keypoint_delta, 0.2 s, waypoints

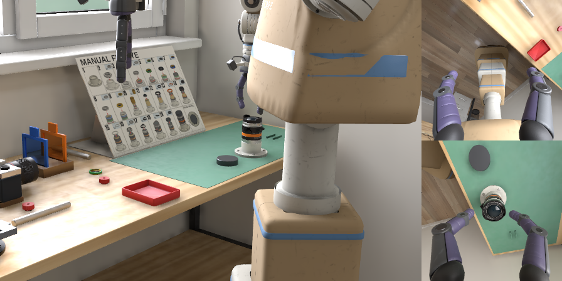R 126 403 1849, 0 100 0, -56 0 83, 65, tips 0 -41 146, 0 41 146. L -149 194 1186, 0 100 0, -5 0 100, 126, tips 0 75 146, 0 -74 147. Base. Camera 546, 1 26 96, 100 -3 0

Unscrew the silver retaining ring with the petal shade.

R507514511500500493503500506t500500500i500500500 L500500500500500500500500500 B500500500
